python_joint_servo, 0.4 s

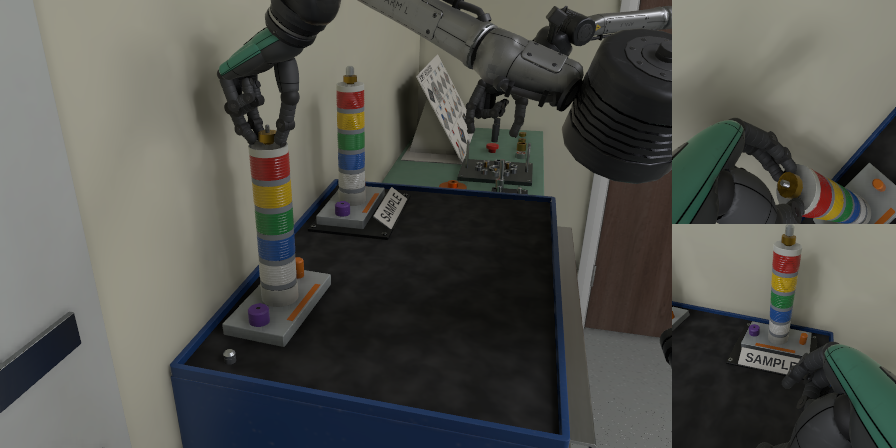R joints 54 96 -49 131 -96 44 -121, 426 -252 171, 7 49 -87, 99 -14 0, 39, tips 15 9 125, 15 84 126, 6 44 74, -10 40 66, -21 39 59. L joints 95 21 -65 49 69 -75 8, 687 150 259, 0 1 -100, -96 30 0, 24, tips 15 -28 124, 24 -67 125, 6 -67 125, -10 -42 56, -22 -42 51. Torso joints 351. Base. Camera 399 823 461, 26 -87 -41, -96 -28 -3
right.servo_j([0.934, 1.681, -0.864, 2.282, -1.683, 0.773, -2.113])
right.gripper.move(0.039)
right.move_thumb(0.015, 0.009, 0.125)
right.move_index(0.015, 0.084, 0.126)
right.move_middle(0.006, 0.044, 0.074)
right.move_ring(-0.010, 0.040, 0.066)
right.move_little(-0.021, 0.039, 0.059)
left.servo_j([1.662, 0.367, -1.143, 0.856, 1.204, -1.307, 0.140])
left.gripper.move(0.024)
left.move_thumb(0.015, -0.028, 0.124)
left.move_index(0.024, -0.067, 0.125)
left.move_middle(0.006, -0.067, 0.125)
left.move_ring(-0.010, -0.042, 0.056)
left.move_little(-0.022, -0.042, 0.051)
torso.move(0.351)
base.move(0.000, 0.000, 0.000)

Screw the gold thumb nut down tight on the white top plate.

right.servo_j([0.936, 1.681, -0.862, 2.281, -1.679, 0.775, -2.115])
right.move_middle(0.007, 0.044, 0.074)
left.servo_j([1.738, 0.265, -1.316, 0.854, 0.944, -1.486, 0.913])
left.gripper.move(0.030)
left.move_thumb(0.015, -0.024, 0.124)
left.move_index(0.024, -0.070, 0.125)
left.move_middle(0.006, -0.069, 0.125)
left.move_ring(-0.010, -0.040, 0.062)
left.move_little(-0.021, -0.039, 0.056)
torso.move(0.350)
